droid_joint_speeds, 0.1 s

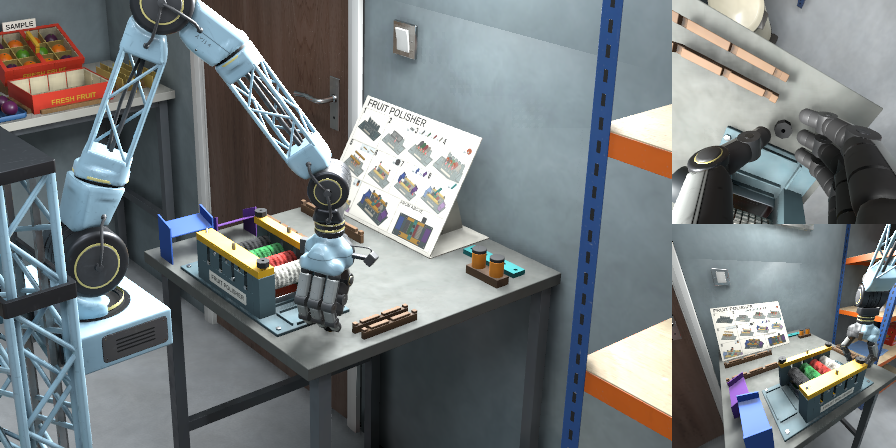R joints 5 18 -28 130 14 36 114, 470 -236 42, -1 0 -100, -92 -38 1, 35, tips 0 -30 176, 30 28 178, 0 28 178, -30 28 178. Torso joints 387. Base. Camera -761 -1801 1104, 57 72 -40, 78 -62 0

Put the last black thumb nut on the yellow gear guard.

[0.02, 0.05, 0.02, 0.01, 0.05, -0.05, -0.01, 0.77, 0.000, 0.000, 0.000, 0.000, 0.000, 0.000, 0.000, 0.000, 0.000, 0.000, 0.000, 0.000, 0.000, 0.000, 0.000, 0.00]
